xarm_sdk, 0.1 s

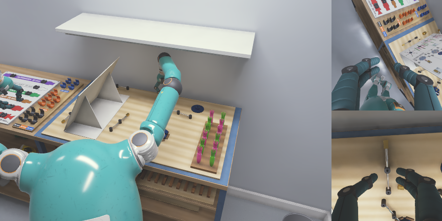R 649 -432 71, 0 0 -100, -50 -86 0, 40, tips 0 -29 146, 12 29 146, -12 28 147. L 358 270 327, 41 0 -91, 46 -87 20, 30, tips 0 24 146, 12 -23 147, -12 -23 147. Base. Camera -671 -166 975, 78 -16 -60, -20 -98 0
right.set_servo_cartesian([648.7, -432.2, 71.4, 179.9, -0.4, -30.2])
right.set_gripper_position(271)
right.move_thumb(0.0, -28.9, 145.5)
right.move_index(11.5, 28.8, 146.4)
right.move_middle(-11.5, 27.9, 146.7)
left.set_servo_cartesian([358.3, 270.1, 326.7, 167.4, -20.7, 32.4])
left.set_gripper_position(205)
left.move_thumb(0.0, 24.3, 145.5)
left.move_index(11.5, -23.2, 146.8)
left.move_middle(-11.5, -23.2, 146.8)
base.move(0.0, 0.0, 0.0)

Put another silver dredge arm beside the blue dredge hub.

right.set_servo_cartesian([648.9, -431.2, 45.4, 180.1, -0.6, -30.0])
right.set_gripper_position(212)
right.move_thumb(0.0, -23.9, 145.5)
right.move_index(11.5, 23.8, 146.4)
right.move_middle(-11.5, 22.9, 146.7)
left.set_gripper_position(207)
left.move_thumb(0.0, 24.5, 145.6)
left.move_index(11.5, -23.0, 146.8)
left.move_middle(-11.5, -23.0, 146.8)
base.move(-0.1, -0.3, 0.0)
